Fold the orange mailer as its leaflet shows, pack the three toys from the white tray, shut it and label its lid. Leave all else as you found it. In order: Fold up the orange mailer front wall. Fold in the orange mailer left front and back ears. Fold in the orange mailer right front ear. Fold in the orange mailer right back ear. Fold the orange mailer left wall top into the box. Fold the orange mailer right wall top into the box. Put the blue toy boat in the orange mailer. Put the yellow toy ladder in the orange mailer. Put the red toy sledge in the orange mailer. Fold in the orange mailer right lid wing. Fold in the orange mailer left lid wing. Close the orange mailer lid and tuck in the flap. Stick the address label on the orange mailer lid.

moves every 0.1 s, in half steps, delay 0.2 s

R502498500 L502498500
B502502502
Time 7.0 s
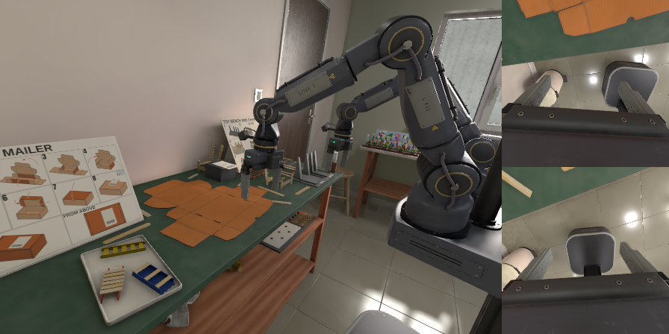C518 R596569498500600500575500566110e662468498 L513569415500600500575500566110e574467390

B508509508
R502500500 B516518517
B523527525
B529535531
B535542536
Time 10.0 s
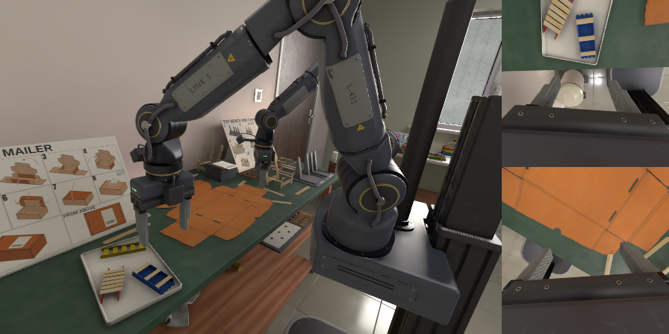C518 R516582473497600504482496598110e571468489 L463573363500600500569500573072e521465347

R557540572504430503500 L541516558500528500460
R555542570504432502500 L541516558502528500465
R554546568506432501500 L541516558502526500500
R548550563506438501500 L539516556500526500500
R533560540504462502500 L539514558500528500500
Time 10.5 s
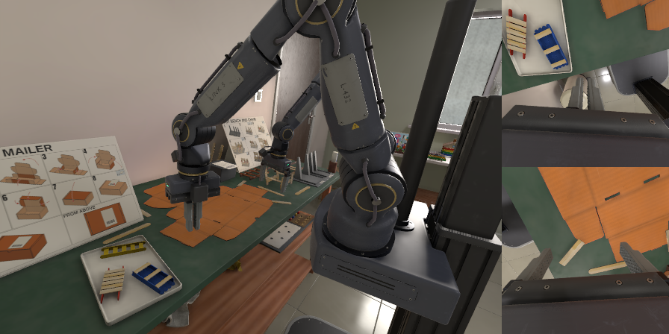C518 R532594493493600505426491566110e579471502 L474578379500600500585500552000e521464350

R516566516 L539516560500528500500
R504546502 L539516558500526500500
R500522500 L539516556502526500500
R502512500e493512507 L543516555502528500500
R502508500e495510509 L541516556500528500500
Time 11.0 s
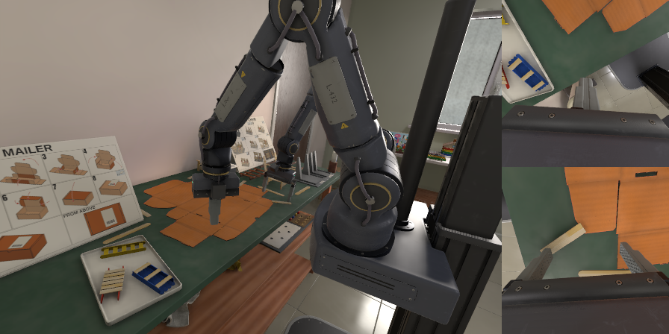C518 R537608500491599505412489547110e575479508 L484583395500600500596500529000e518464356

R508504501e498504502 L539516556500526500500
R514502500e500498498 L539516556500526500500
R520502500500500500500e502496496 L541516558500528500500
R520500500 L539514558500528500500
R516488500 L541516558502526500500
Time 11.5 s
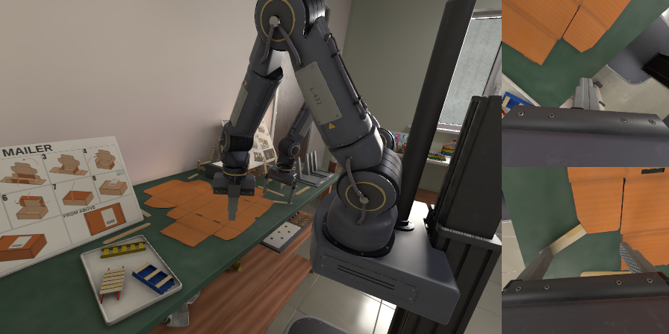C518 R539609500491599505412490547110e575480509 L495588410500600499600500503000e514466366

R504472502 L539514556502526500500
R478456499498500502500 L539514556500528502500
R451450496494500501500 L539516556500526502500
R422464491488500501500 L539518558500526500500
R404488485484498504500 L539516556500526500500
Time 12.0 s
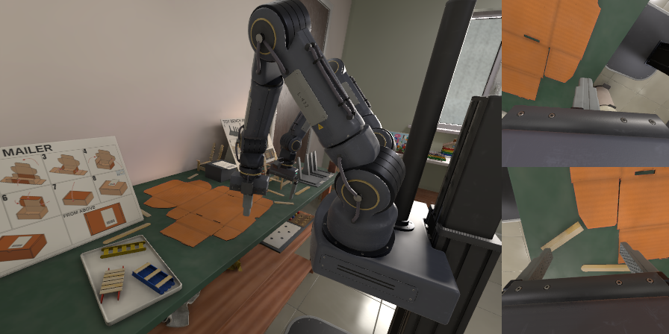C518 R538603500490599504413490547110e580476509 L506592426499600500597500477000e511470379

R393496481482498504500 L539518556502528500500
R391496481482500504500 L536522552502526500500
R395496482482500504500 L525534537500518500500
R393496483482500504500 L515546524
R393496483484500504500 L503550512502502500500
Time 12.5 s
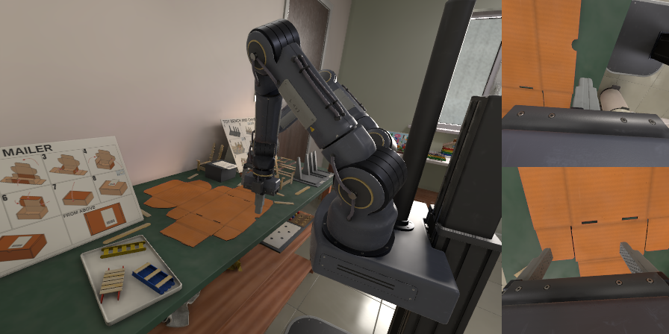C518 R510599496488599488412495548110e575486515 L516598441500600500589500454000e511475394

R391496481485498506500 L498548502
R395500482485498506500 L498528498
R403508483484500504500 L500508498500500500500
R434536488490500503500
R469562494
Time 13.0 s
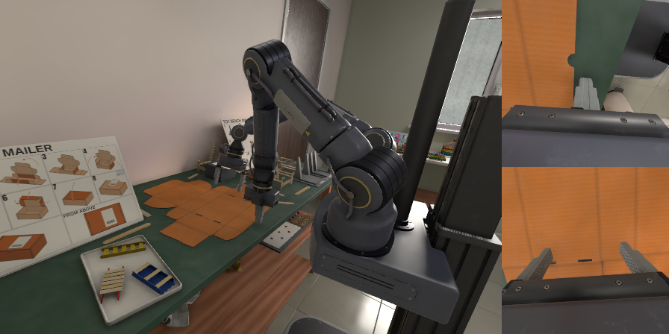C518 R481599492485595473412500547110e560504516 L517609444500600500588500452000e509483405

R492558499
R498540496
R500518498
hold
hold
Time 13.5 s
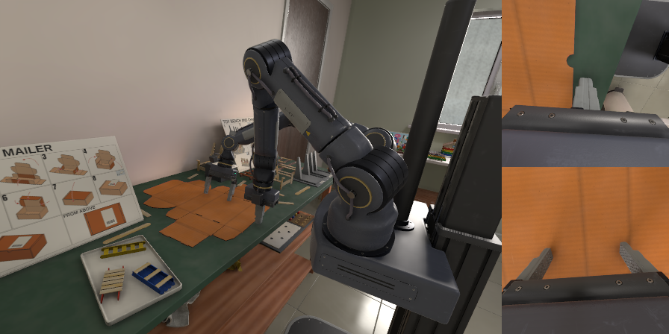C518 R474610491484594470412500547110e552518514 L517609444500600500588500452000e509483405

L500500500
L500500500
L496508500
L490516501
L490512503
L490502503
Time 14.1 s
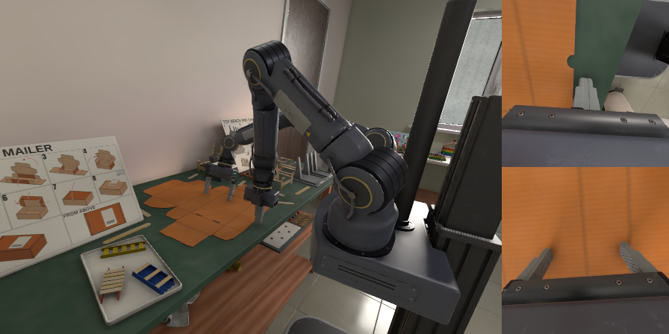C518 R474610491484594470412500547110e552518514 L516610444500600500588500452000e508484406

L489500505
L487500508
L489494505
L491486505
R505516495500500500500 L493478505
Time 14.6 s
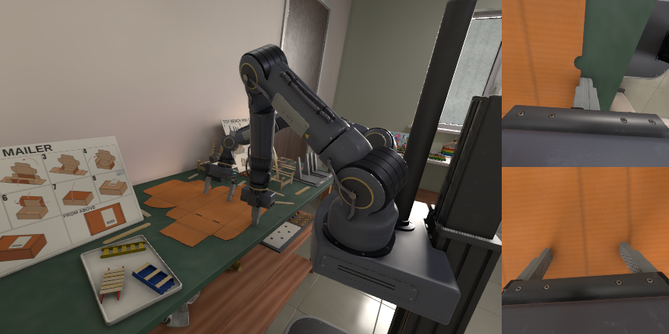C518 R474610491484594470412500547110e552518514 L514611445500600500588500452000e507486405

L493472507
L491466509
L485462512
L478460515
L472462519
